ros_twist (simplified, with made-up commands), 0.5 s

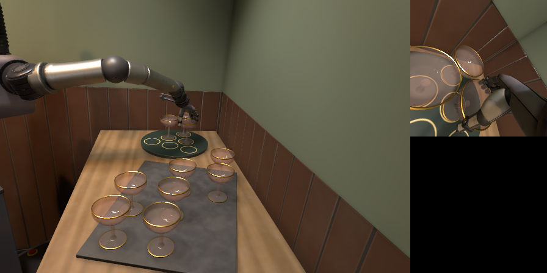R 625 -386 108, -2 -1 -100, 100 -3 -2, 81, tips 11 -9 103, 18 89 104, 4 87 105, -10 85 102. Base. Camera -300 -1131 525, 77 52 -37, 59 -80 8

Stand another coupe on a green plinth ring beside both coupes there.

twist: {linear: {x: 0.001, y: 0.001, z: 0.000}, angular: {x: 0.00, y: 0.00, z: -0.03}}
gripper: {position: 0.081}
thumb: {thumb_x: 0.003, thumb_y: -0.045, thumb_z: -0.008}
index: {index_x: 0.003, index_y: 0.042, index_z: -0.015}
middle: {middle_x: -0.003, middle_y: 0.032, middle_z: -0.004}
ring: {ring_x: -0.002, ring_y: 0.023, ring_z: -0.002}
cmd_vel: {linear: {x: 0.000, y: 0.000}, angular: {z: 0.000}}
